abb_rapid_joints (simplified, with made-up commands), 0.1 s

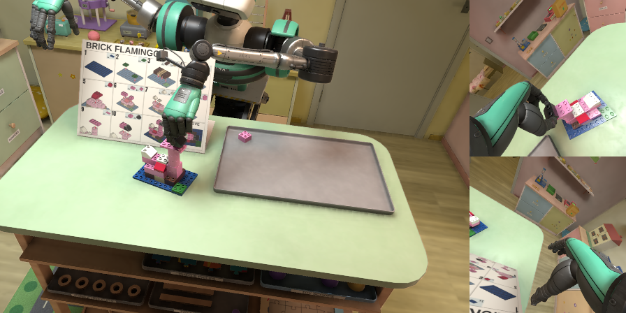R joints 18 115 30 102 108 -78 24, 497 -360 1106, 0 0 -100, 100 0 0, 96, tips 15 -12 123, 21 106 124, 4 106 125, -13 107 122, -28 104 102. L joints 124 29 -91 92 74 -77 59, 621 36 958, 0 0 -100, -99 10 0, 14, tips 15 -26 124, 15 -66 125, 7 -45 63, -10 -42 56, -22 -42 51. Torso joints 123. Base. Camera 1286 357 1499, -75 -18 -63, -29 95 7
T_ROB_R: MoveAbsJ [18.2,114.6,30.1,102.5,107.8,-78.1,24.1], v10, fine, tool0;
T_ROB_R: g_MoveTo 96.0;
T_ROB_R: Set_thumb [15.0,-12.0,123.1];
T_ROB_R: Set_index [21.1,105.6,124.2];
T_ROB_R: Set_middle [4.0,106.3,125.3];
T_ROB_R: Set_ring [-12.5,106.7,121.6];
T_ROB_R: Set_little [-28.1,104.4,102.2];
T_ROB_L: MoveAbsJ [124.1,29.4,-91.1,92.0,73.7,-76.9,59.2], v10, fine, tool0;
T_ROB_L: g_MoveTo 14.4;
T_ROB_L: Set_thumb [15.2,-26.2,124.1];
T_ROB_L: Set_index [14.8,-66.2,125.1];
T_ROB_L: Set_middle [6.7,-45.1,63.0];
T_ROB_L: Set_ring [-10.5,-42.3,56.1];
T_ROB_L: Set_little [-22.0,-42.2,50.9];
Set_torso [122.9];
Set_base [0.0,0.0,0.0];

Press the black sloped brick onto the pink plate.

T_ROB_R: Set_thumb [14.9,-12.0,123.1];
T_ROB_L: MoveAbsJ [123.6,29.4,-91.3,92.1,73.3,-76.4,59.2], v30, fine, tool0;
T_ROB_L: g_MoveTo 0.0;
T_ROB_L: Set_thumb [18.3,-57.9,112.2];
T_ROB_L: Set_index [20.7,-36.2,112.2];
T_ROB_L: Set_ring [-10.5,-42.1,56.6];
T_ROB_L: Set_little [-21.4,-41.8,51.0];
Set_base [0.1,0.0,0.0];
